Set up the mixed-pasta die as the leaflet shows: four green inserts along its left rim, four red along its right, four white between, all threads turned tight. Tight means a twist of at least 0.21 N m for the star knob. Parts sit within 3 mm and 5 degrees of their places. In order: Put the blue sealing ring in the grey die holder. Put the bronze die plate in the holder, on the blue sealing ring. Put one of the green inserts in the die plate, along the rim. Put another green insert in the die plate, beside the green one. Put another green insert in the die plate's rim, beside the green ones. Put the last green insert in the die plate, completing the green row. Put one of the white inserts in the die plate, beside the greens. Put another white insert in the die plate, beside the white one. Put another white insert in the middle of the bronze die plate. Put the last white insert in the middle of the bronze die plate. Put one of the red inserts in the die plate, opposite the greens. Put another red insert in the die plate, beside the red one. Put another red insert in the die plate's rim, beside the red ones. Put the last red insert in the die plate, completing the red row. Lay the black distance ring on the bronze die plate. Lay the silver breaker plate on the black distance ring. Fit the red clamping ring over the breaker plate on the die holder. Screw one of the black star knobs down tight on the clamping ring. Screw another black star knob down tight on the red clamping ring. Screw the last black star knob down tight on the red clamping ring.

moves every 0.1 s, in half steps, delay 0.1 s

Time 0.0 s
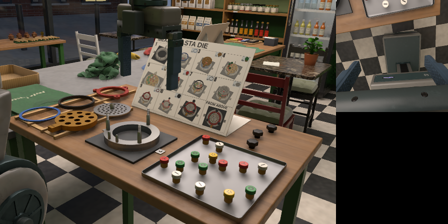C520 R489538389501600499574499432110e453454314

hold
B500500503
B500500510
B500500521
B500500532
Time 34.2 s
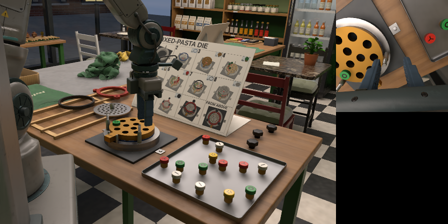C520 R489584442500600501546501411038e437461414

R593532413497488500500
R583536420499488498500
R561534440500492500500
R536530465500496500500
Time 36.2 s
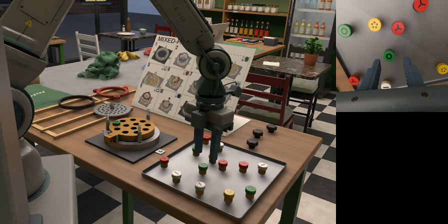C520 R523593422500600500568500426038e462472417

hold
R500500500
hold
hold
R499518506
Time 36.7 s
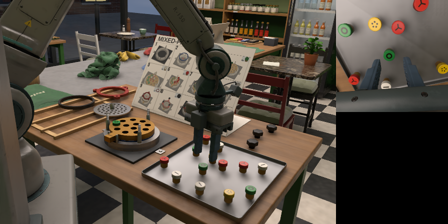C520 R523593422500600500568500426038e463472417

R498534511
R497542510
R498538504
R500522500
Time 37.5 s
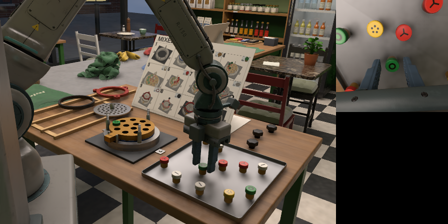C520 R523602423500600500568500426038e467476420

R500500500
hold
hold
hold
R495478506
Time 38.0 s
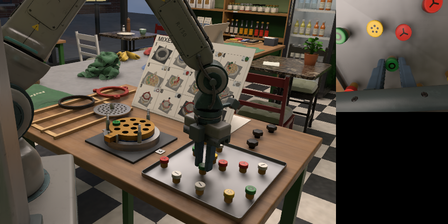C520 R523602423500600500568500426022e467476420

R484456516
R461446535498500501500
R439446555497500502500
R426446572496500505500
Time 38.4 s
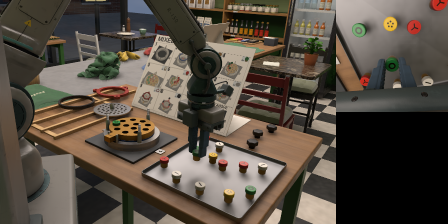C520 R515591431499600499568500426022e456470420

R419448576496500505500
R417452577496500505500
R416458578
R415470581498500504500
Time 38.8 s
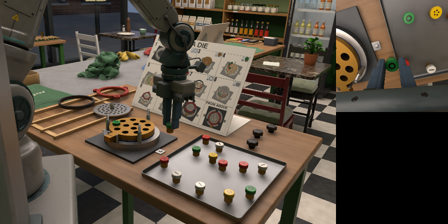C520 R497581447497600496568500426022e441465419

R412482583496500505500
R410492585497500507500
R409500583497500507500
R416502578496500505500
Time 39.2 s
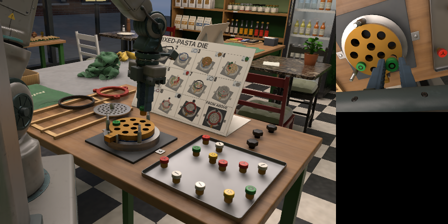C520 R478579465493600494567500426022e433465422

R424506570
R448522548500500503500
R471538525
R490546510
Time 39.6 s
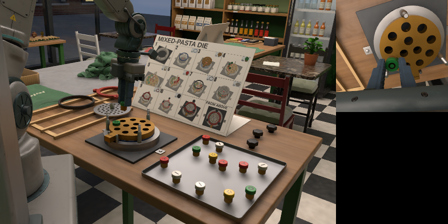C520 R466583476491599492568500426022e429468429

R498544501
R500526500
hold
hold
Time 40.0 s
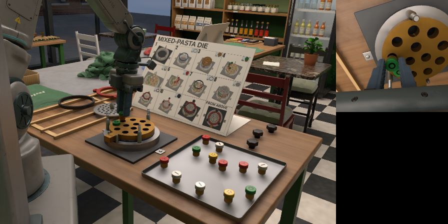C520 R466589476491599492568500426022e430471433

hold
R502504499498500501500
R504508499
R504510502500498500500
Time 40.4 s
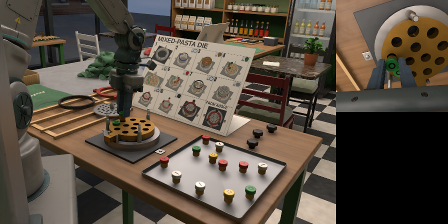C520 R466590476491599491568500426022e430471434

R501508502500498497500
R500510500505500494500
R500514497509500489500
R500514497511500488500
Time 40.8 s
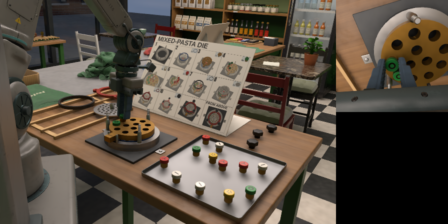C520 R466592476495600495568500427022e429471433

R499514498509500489500
R499510498
hold
R502502499
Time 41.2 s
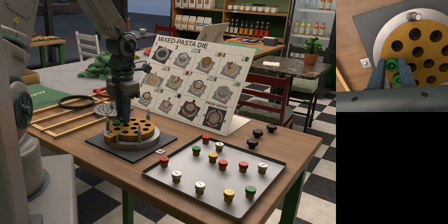C520 R466594476500600499568500427022e428470432

hold
R502502499500500500510
R502502499500500500505
hold
hold
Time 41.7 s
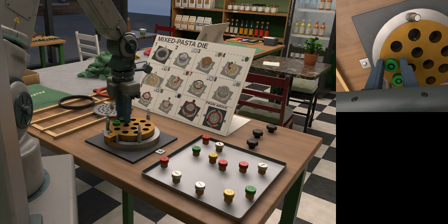C520 R466594476500600500568500427027e429470432

hold
hold
R498474501
R502448499
R516438491500502500500
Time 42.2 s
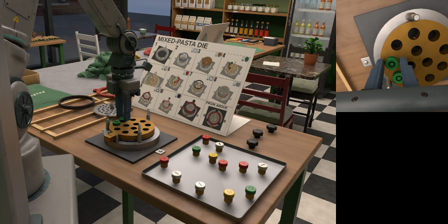C520 R466589476500600499568500427027e427468429

R532446483500502500511
R566470466500504500500
R594492449500504500500
R611504439500504500500
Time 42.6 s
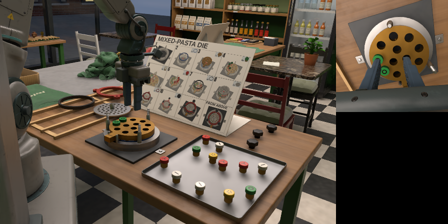C520 R479582469500600500566500425038e432465424

R615508437500506500500
R615512437500506500500
R615520437499506498500
R611530442
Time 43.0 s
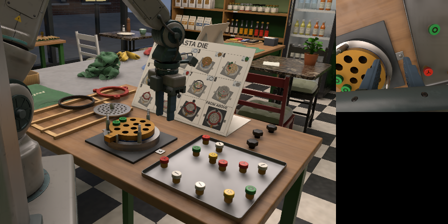C520 R504585455499600500563500422038e445469425

R597538447500504497500
R570538461502504499500
R540532477
R516518491e514514512
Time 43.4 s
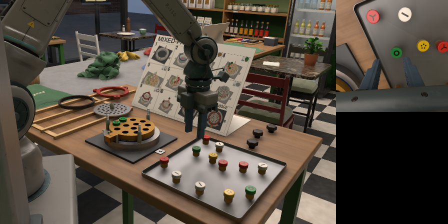C520 R520592447499600500561501421038e458475427

R503506498e500506510
R500500500e498500504
hold
R500502500
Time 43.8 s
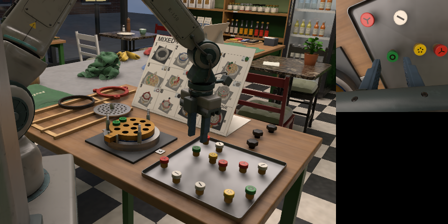C520 R521593446500600500561500421038e458476429

R500518500
R502536499
R502542499
R500536500
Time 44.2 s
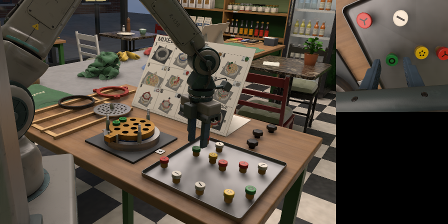C520 R521599446500600500561500421038e461479431

R499520498
hold
hold
R500500500500500500462
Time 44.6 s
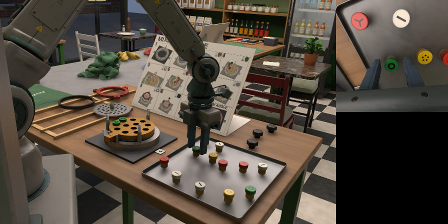C520 R521602446500600500561500421038e462480431

R500500500
hold
hold
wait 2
R492476506
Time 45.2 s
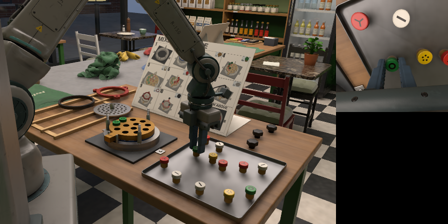C520 R521602446500600500561500421022e462480431

R480450514498500501500
R456430531497500502500
R431424551498500504500
R414426562496500505500
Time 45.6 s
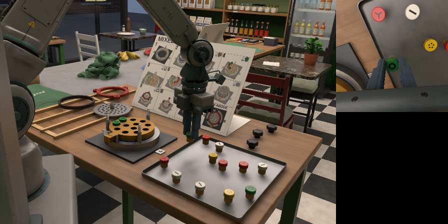C520 R512589453498600499561500421022e451473429

R405436566495500506500
R398458571496500508500
R393480574496500508500
R395494573496500508500
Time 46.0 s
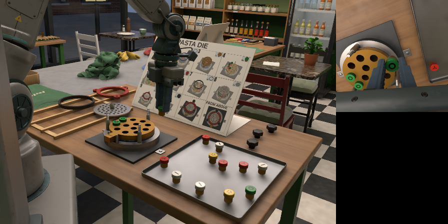C520 R490579468494600495561500421022e437469428

R402502569496500508500
R428520550
R457536530498500504500
R482546513
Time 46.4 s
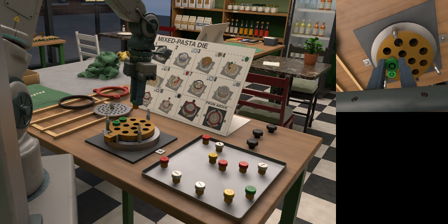C520 R474583479490599493561500421022e432471433

R496546505
R500530500
hold
hold
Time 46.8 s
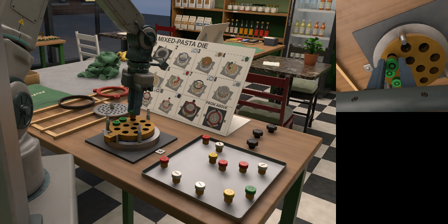C520 R473589479490599493561500421022e433474437

hold
R500504500
R501508502502500499500
R503508500
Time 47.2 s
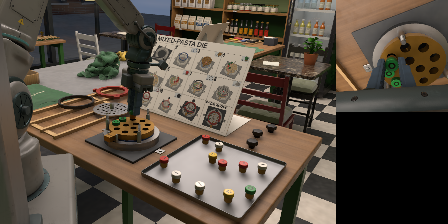C520 R474590479490599493561501421022e433474437

R503508500500500497500
R500510500504500492500
R499514498508500487500
R499514498509500489500
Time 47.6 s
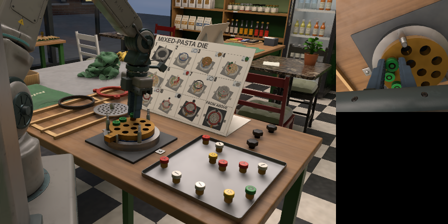C520 R473592479495600496561500421022e432473437

R499514498508500490500
R500510500505500494500
hold
hold
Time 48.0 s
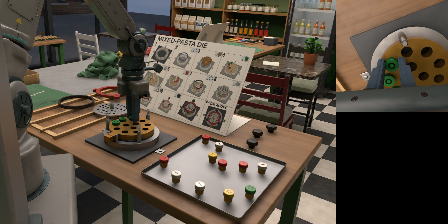C520 R473594479500600501561501421022e431473436

R500502500500500500510
R500502500500500500505
hold
hold
hold
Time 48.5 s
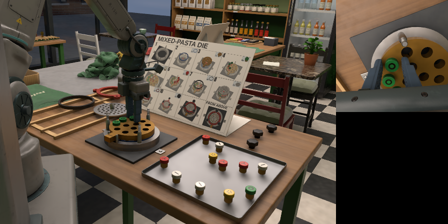C520 R473594479500600500561500421032e431473436

hold
hold
hold
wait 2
R500474500
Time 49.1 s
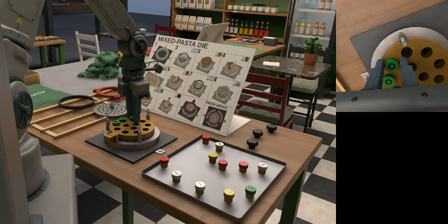C520 R473594479500600500561500421027e431473436

R502446499
R513436484500498500500
R529448468500492500511
R556472441500486500500
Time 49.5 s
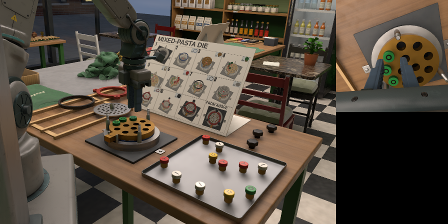C520 R476583476500600501563500422031e430467428

R577494415500480500500
R588504402500476500500
R591506400499474498500
R591508400499474498500
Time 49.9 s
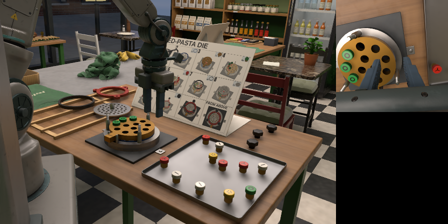C520 R494583456500600501575500434038e440465421

R593510399497476500500
R593514399498476501500
R591516400500476500500
R590516398499476498500
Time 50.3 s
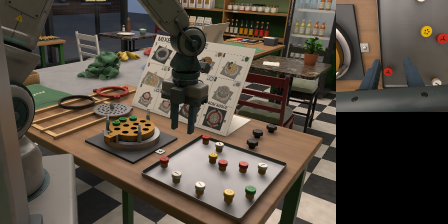C520 R514586434499600500586501449038e454467416

R590514398499474498500
R591516400499474498500
R591516400499476498500e570530475
R586516403500476500500
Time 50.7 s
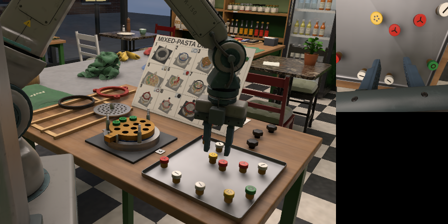C520 R534589412500600500594500466038e469472410

R579514413500478500500
R557516435499486498500
R532520463499492498500
R512514486
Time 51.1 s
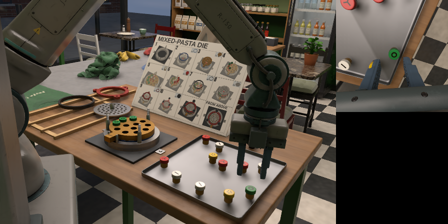C520 R547593398499600500597501478038e480478405

hold
hold
hold
R500500500
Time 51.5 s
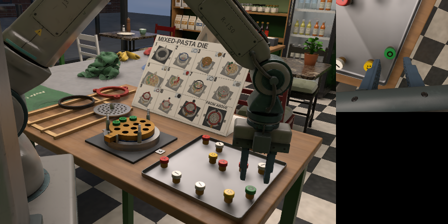C520 R547593398500600500598500478038e481479404

hold
R500508503
R497526510
R496538512
R499540508
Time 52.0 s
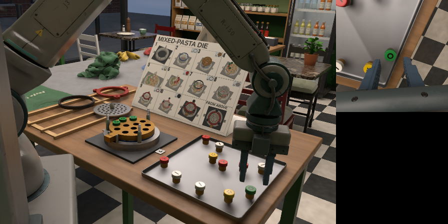C520 R547597399500600500598500478038e483481406

R501530502
R500514500
hold
hold
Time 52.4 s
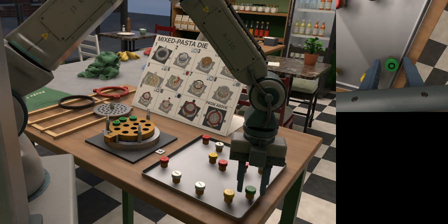C520 R547602400500600500598500478038e485483406

R500500500500498500462
hold
hold
hold
